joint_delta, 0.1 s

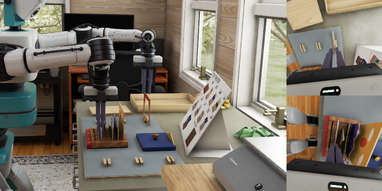R joints 100 12 -107 102 -83 72 -1, 385 4 72, 0 3 -100, 100 -3 -1, 3. L joints 99 22 -101 41 -79 91 -74, 630 270 159, -1 1 -100, 100 -4 -1, 14. Torso joints 308. Base. Camera 214 -1630 585, 20 95 -22, 98 -20 3

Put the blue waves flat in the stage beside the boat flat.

R500500500500500500500497 L499497500494500501497512
